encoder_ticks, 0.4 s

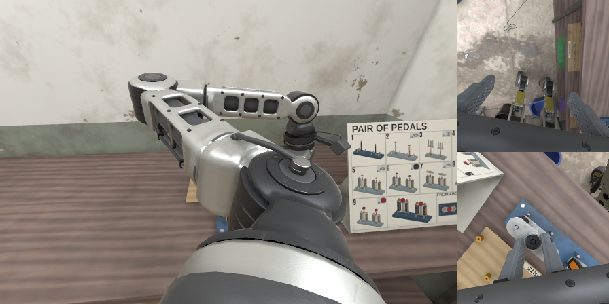R joints 100 30 84 133 76 75 34, -20 -477 133, -20 6 -98, 29 96 0, 25. L joints 136 21 -114 76 -48 97 -132, 452 109 357, 0 0 -100, 0 -100 0, 110. Torso joints 412. Base. Head -74 32. Camera 64 -87 458, 23 -82 -52, -96 -27 0
3184,2395,3002,3562,2913,2899,2438,25,3600,2286,755,2910,1503,3154,551,110,412,0,0,2048,1201,2406

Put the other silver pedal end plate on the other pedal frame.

3183,2403,3022,3559,2928,2886,2436,17,3600,2285,755,2910,1504,3155,552,110,412,0,0,2048,1202,2406
